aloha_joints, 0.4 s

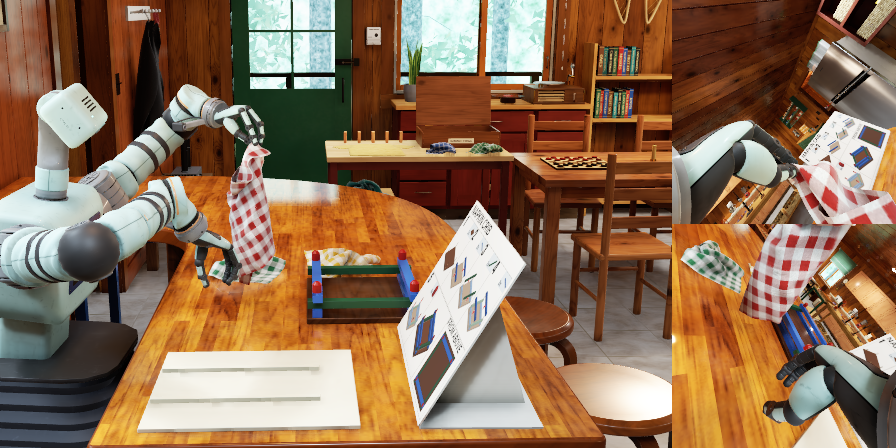R joints 95 76 -62 136 105 -80 77, 416 -111 1112, 0 0 -100, 82 57 0, 30, tips 12 18 104, 18 61 105, 3 61 105. L joints 122 81 -68 126 81 -57 82, 475 71 1356, 57 -37 -73, -62 39 -68, 0, tips 10 -34 104, 18 -42 105, 2 -41 104. Torso joints 259. Base. Camera 695 -1695 1626, -3 97 -24, 100 3 0
[2.129, 1.416, -1.180, 2.198, 1.421, -0.999, 1.435, 0.00, 0.010, -0.034, 0.104, 0.018, -0.042, 0.105, 0.002, -0.041, 0.104, 1.658, 1.318, -1.078, 2.380, 1.826, -1.405, 1.343, 0.38, 0.012, 0.018, 0.104, 0.018, 0.061, 0.105, 0.003, 0.061, 0.105, 0.259, 0.000, 0.000, 0.000]

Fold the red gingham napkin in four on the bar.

[2.133, 1.431, -1.186, 2.176, 1.402, -0.912, 1.372, 0.00, 0.016, -0.061, 0.090, 0.016, -0.024, 0.096, 0.004, -0.033, 0.100, 1.656, 1.318, -1.079, 2.381, 1.823, -1.404, 1.343, 0.38, 0.013, 0.018, 0.104, 0.017, 0.060, 0.106, 0.003, 0.061, 0.105, 0.259, 0.000, 0.000, 0.000]
